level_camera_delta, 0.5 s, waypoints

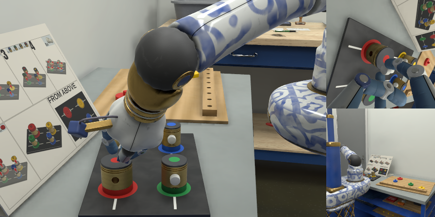R -69 297 597, -29 78 56, 14 -54 83, 25, tips 0 29 102, 15 8 148, -14 7 147. Base. Camera 399, 0 34 94, 100 0 0

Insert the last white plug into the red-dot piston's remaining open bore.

R486519474503504512485t500500500i494500498m506499498 B500500500
